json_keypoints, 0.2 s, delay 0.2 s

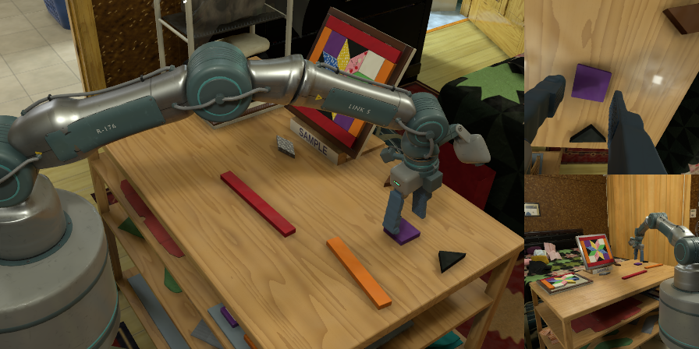R 622 -526 54, 18 -4 -98, 95 -26 19, 63. Base. Camera -279 -870 840, 60 52 -61, 66 -75 2
{"arm": {"points": [600.4, -521.2, 171.8, 582.9, -515.6, 46.1, 661.7, -537.3, 61.7]}, "base": [0.0, 0.0, 0.000]}

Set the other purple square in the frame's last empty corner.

{"arm": {"points": [600.6, -519.6, 171.7, 583.0, -514.0, 46.1, 662.0, -535.4, 61.7]}}
